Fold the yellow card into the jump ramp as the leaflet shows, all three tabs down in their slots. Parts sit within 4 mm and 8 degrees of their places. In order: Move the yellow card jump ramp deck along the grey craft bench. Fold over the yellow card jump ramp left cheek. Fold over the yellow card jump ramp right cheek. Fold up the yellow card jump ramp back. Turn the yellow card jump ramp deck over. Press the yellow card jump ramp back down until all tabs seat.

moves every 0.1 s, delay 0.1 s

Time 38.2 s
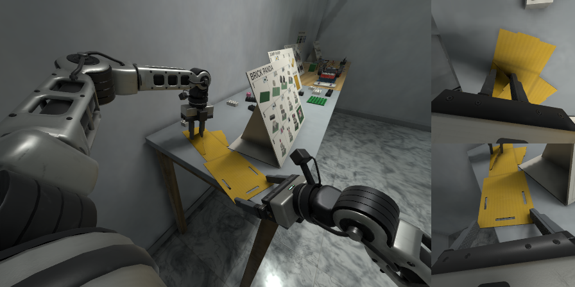C536 R525584316451558565579500561110e594581230 L481585380490599493582512556030e435521335 E538536

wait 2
L500509502
L500498501
L498486500
L494478497
L489477493502500497500
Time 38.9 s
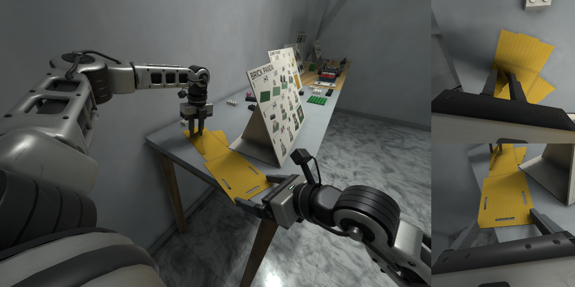C536 R525584316451558565579500561110e594580229 L481582379492599494582510556025e433520333 E538536

L483483489503500496500
L481490487502500496500
L488489492502500496500
L501486500502500497540
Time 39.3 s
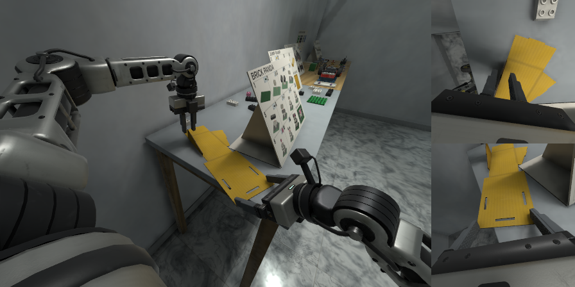C536 R525584316451558565579500561110e594580229 L474575375497600498582504557025e422521329 E538536

L518489513501500498540
L533496524500501500540e538484515
L540505532499505502540
L538510533499508502539
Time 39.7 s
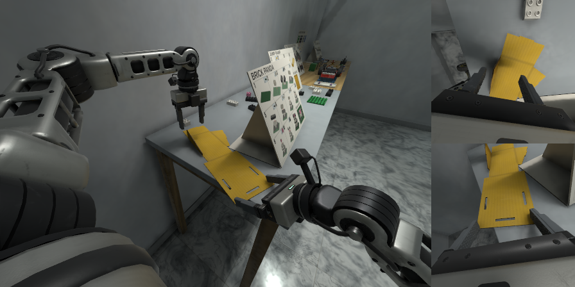C536 R525584316451558565579500561110e594580229 L480570379500600499583500556071e428518331 E538536

L524518521499506501500
L509520508
L501514502
L500506500
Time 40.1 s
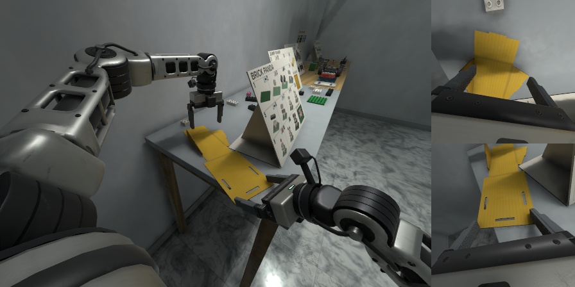C536 R525584316451558565579500561110e594580229 L491576388498600498587503550110e444518336 E538536

hold
hold
hold
R502495498 L496493498498500504495
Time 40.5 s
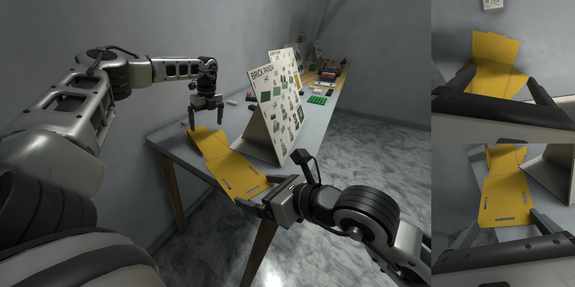C536 R525584316451558565579500561110e594580229 L491578388498600498587503550110e444519336 E538536

R503487496499501499500 L491485494495500509490
R503488498500506500500 L486480488493499513500
R502498501500511500500 L480481483491499515495
R499507504500509500500 L476492480490499517500
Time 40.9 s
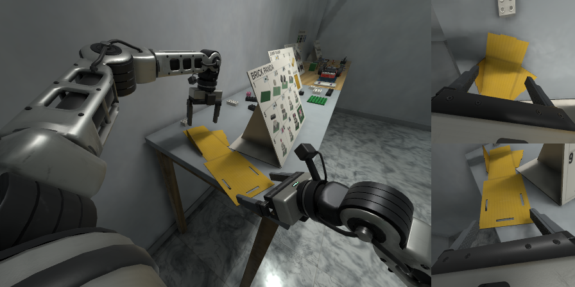C536 R526581315455559567583500556110e595579230 L486572385484598491585519549095e447516336 E538536

R498511504 L476506481491499516495
R499512502 L485518488494499510500
R500509500 L494523495497500504496
R501507499 L500522499e502506501
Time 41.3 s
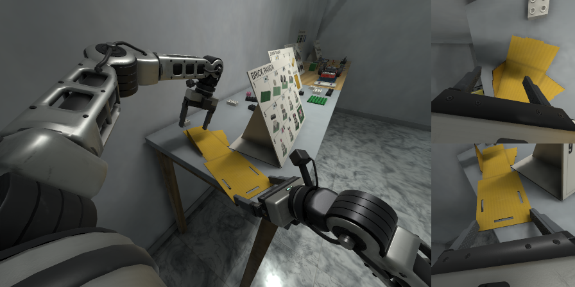C536 R525584316458558570586500551110e592582230 L478575378467592480579539547086e448517337 E538536

L501519500500500500496e502504501
L500515500
L498513500499500501494
L499509500497500505500
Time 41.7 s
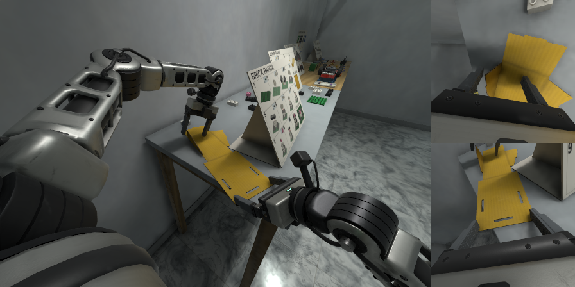C536 R525584316458557570586500551110e592583229 L479581378467592480579539547076e449519337 E538536

L499506501494500510495
L500505501493500512500
L499505501493500511497
L500507501495500508500
